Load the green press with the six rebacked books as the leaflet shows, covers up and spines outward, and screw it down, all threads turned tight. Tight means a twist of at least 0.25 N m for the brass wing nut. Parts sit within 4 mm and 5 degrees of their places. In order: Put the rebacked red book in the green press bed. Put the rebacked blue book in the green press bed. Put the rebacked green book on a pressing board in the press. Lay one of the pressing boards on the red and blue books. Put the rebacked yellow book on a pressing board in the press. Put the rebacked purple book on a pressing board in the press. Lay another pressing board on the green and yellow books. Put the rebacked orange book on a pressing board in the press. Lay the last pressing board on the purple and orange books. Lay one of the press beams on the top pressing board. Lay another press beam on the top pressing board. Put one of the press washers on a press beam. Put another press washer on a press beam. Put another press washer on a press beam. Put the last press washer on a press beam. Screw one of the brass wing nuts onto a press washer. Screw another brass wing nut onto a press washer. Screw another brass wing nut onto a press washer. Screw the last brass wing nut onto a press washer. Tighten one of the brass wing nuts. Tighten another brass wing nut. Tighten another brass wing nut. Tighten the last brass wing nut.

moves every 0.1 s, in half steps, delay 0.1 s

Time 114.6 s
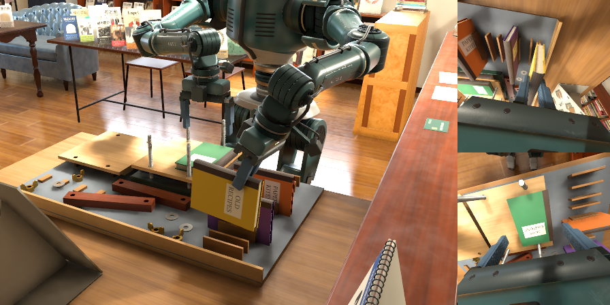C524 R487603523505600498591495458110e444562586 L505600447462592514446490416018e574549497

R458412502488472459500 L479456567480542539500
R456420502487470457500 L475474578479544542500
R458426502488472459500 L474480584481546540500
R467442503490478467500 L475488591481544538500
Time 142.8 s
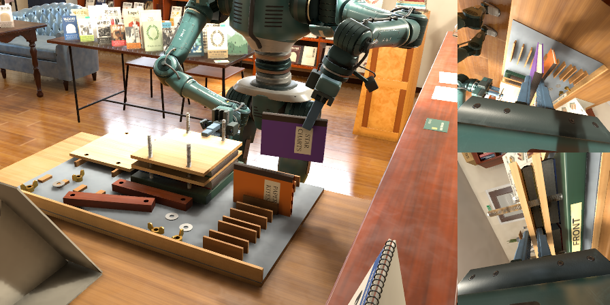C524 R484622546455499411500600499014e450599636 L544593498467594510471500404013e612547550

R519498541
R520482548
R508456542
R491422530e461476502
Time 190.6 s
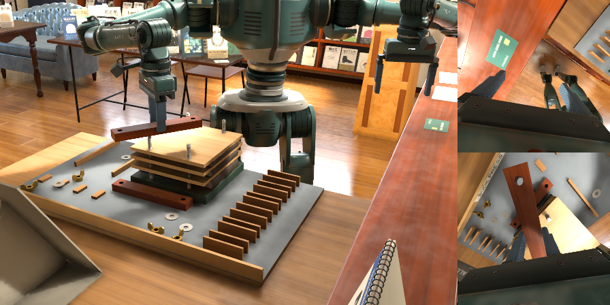C524 R463598509500600499446501584033e412558564 L608583532500600499401500513110e660547585

R611506561502432499500
R596504552502440499500
R570510537502456499500
R543514522502474499500
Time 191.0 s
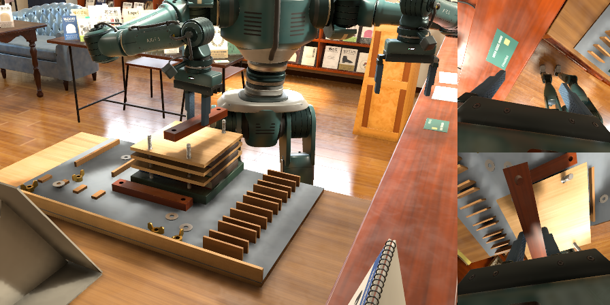C524 R484600521500600499414500551033e419561557 L609583532500600499401500513110e660547585

R519510511
hold
R500500500499500498500
hold
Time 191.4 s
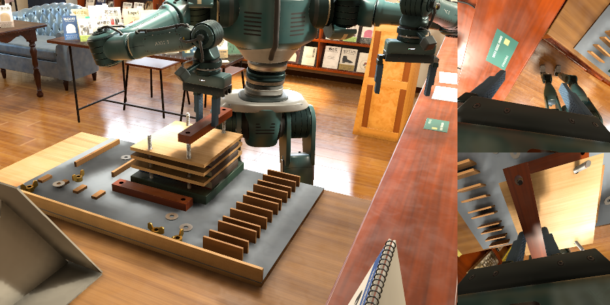C524 R488601523500600500411500545033e421563555 L608583532500600499401500513110e660547585

hold
hold
R502506499
R500514497
R502518499500498500500
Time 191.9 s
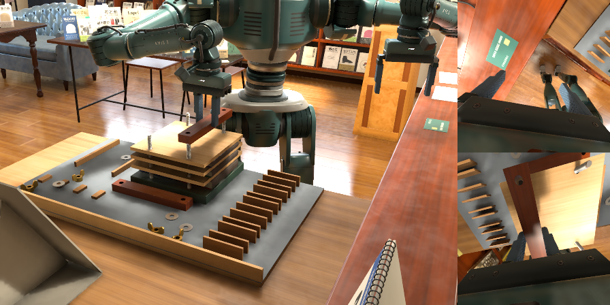C524 R488602523501600499411501545033e421563555 L608583532500600499401500513110e660547585

R502518499
R500526500
R500534500
R500536500
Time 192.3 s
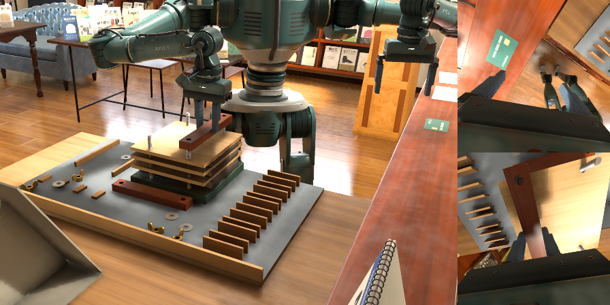C524 R488606522501600499410501544033e421565556 L608583532500600499401500513110e660547585

R500532500
R500520500
R500506500498500501514
hold
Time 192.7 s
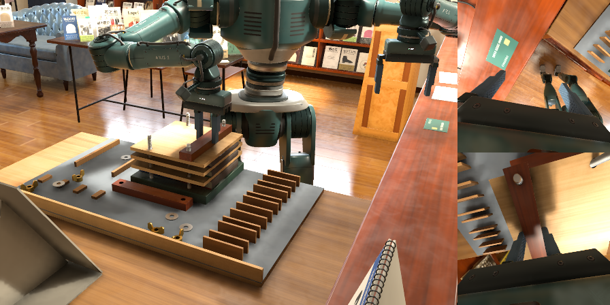C524 R488613522501600499410501544033e421567557 L608583532500600499401500513110e660547585

hold
R500500500
hold
hold
R497474500502502499500
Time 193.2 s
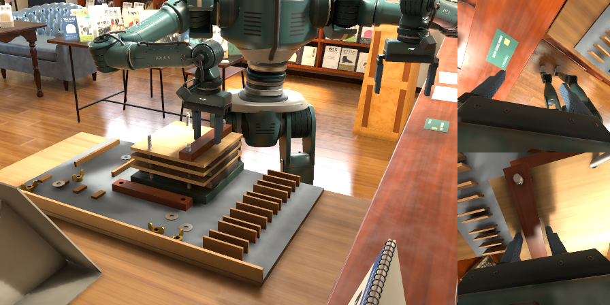C524 R488613522500600499410501544047e421567557 L608583532500600499401500513110e660547585

R487452500504506499505
R452448497514518502500
R412462495527532502500
R385470493537544502500
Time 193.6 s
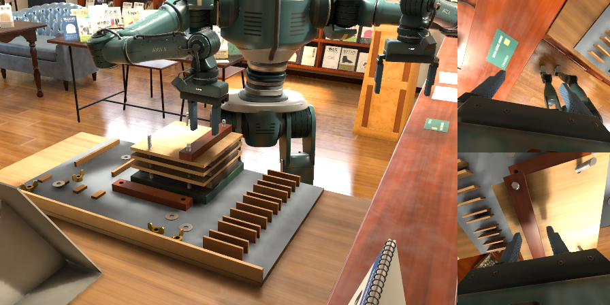C524 R484606522500600503413499549052e419564557 L609583532500600499401500513110e660547585

R374478494540548502500e465462533
R371482494541550504500e469460529
R374488492540550502500e479462519
R387518492536546497500e489484511
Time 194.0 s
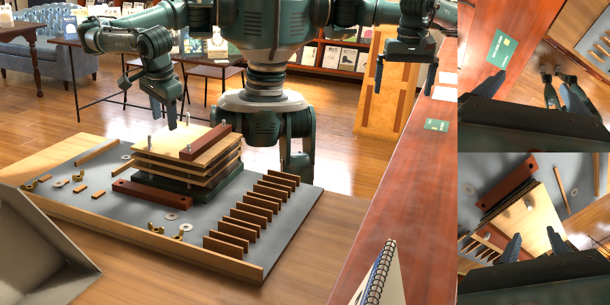C524 R459600520505595530434481572052e412557564 L608583532500600499401500513110e660547585

R403554492531538494500e498506504
R425588495523530494500
R446600496516522495500
R468588497510514497500
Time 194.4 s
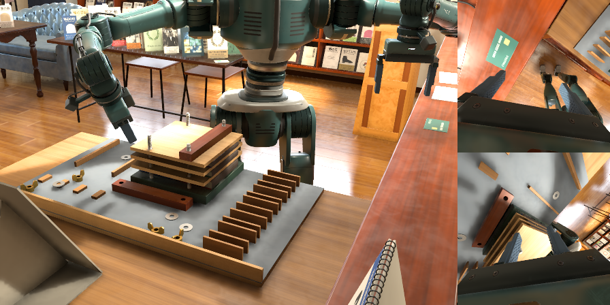C524 R438609518520585548455465582052e411557566 L608583532500600499401500513110e660547585

R480564498506508498500
R490534497
R497512500
hold
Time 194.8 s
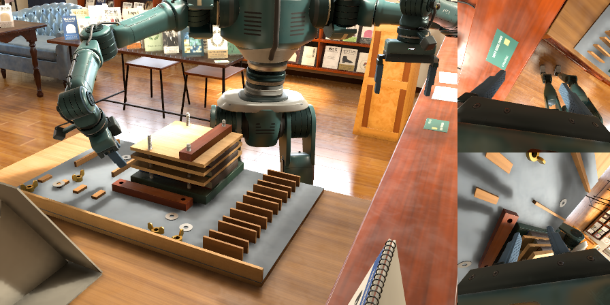C524 R433623518526582551461461583052e414562563 L608583532500600499401500513110e660547585

hold
hold
R500520500
R500538500
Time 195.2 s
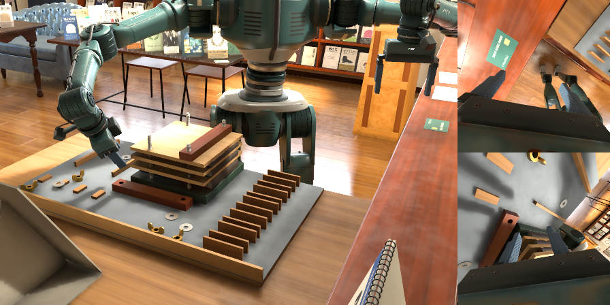C524 R433623518526582551461461583052e414562564 L608583532500600499401500513110e660547585

R500542500
R499534498
R500528500
R500522500
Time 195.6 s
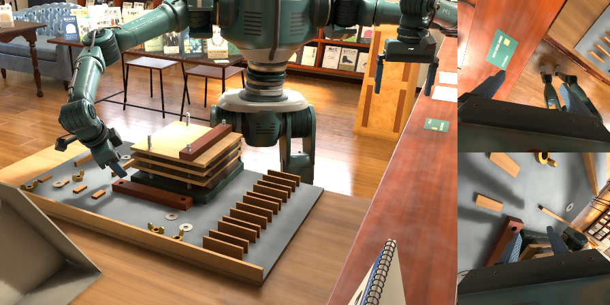C524 R433631517526582551461461583052e416566562 L608583532500600499401500513110e660547585

R497512490
R494504479
R490502475
R490498477
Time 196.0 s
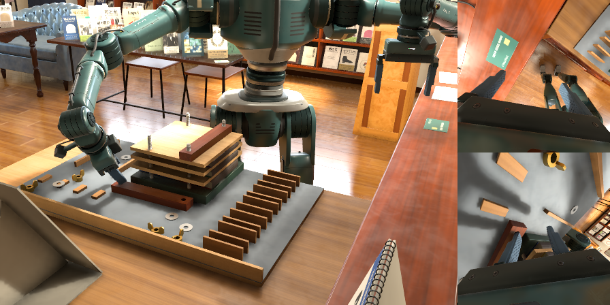C524 R432634515526582550461461583052e418567560 L608583532500600499401500513110e660547585

R495480487498502501500
R501462492496508498500
R514470489487526490500
R526490482477546480500e457490549
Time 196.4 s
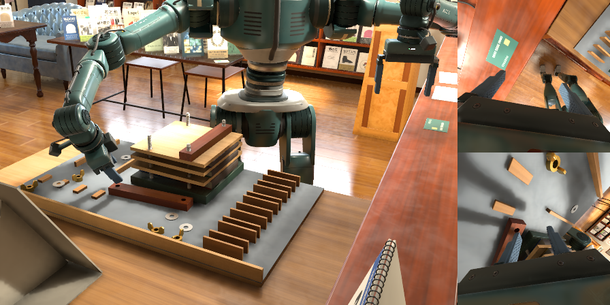C524 R431630512527583549462463585052e419566558 L608583532500600499401500513110e660547585

R532502475469560473500
R532504470467566470500
R531504468467568470500
R528502468468566472500
